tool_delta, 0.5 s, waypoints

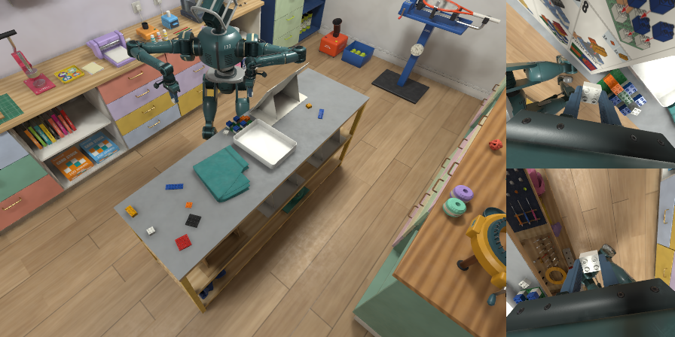R -482 1142 1410, 0 100 0, -72 0 69, 30. L -8 1141 1474, 0 100 0, -17 0 -99, 30. Base. Camera 2114, 1 80 60, 100 -1 0

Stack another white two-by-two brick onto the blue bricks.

R500500500500499500492 L500500500500500499492 B502501575
